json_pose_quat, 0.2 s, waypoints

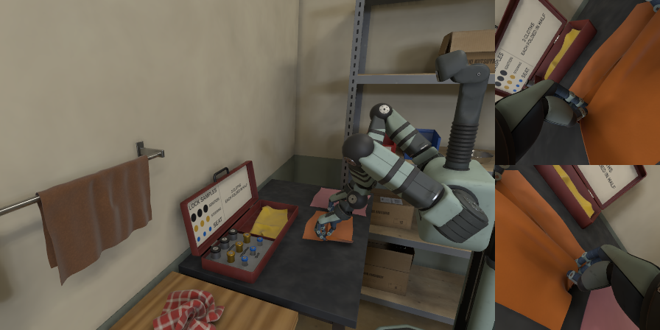R 421 -151 16, 1 0 -100, 100 1 1, 0, tips 16 37 101, 17 51 105, 3 39 106, -11 38 102. L 425 41 15, 1 0 -100, -100 -1 -1, 0, tips 13 -35 102, 19 -44 106, 3 -52 104, -10 -40 101. Base. Camera 268 1049 616, 41 -86 -30, -90 -43 -2
{"right": {"position": [0.421, -0.151, 0.016], "rotation": [0.003, 0.704, 0.710, 0.006], "gripper": 0.000, "thumb": [0.016, 0.037, 0.101], "index": [0.017, 0.051, 0.105], "middle": [0.003, 0.039, 0.106], "ring": [-0.011, 0.038, 0.102]}, "left": {"position": [0.425, 0.041, 0.015], "rotation": [0.005, -0.709, 0.705, -0.002], "gripper": 0.000, "thumb": [0.013, -0.035, 0.102], "index": [0.019, -0.044, 0.106], "middle": [0.003, -0.052, 0.104], "ring": [-0.010, -0.040, 0.101]}, "base": [0.000, 0.000, 0.000]}

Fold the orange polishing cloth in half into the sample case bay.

{"right": {"position": [0.420, -0.151, 0.025], "rotation": [0.002, 0.704, 0.710, 0.006], "thumb": [0.016, 0.055, 0.092], "index": [0.017, 0.039, 0.100], "middle": [0.004, 0.030, 0.101]}, "left": {"position": [0.425, 0.042, 0.024], "rotation": [0.006, -0.709, 0.705, -0.001], "thumb": [0.016, -0.055, 0.092], "index": [0.015, -0.023, 0.096], "middle": [0.003, -0.046, 0.102], "ring": [-0.010, -0.038, 0.100]}}
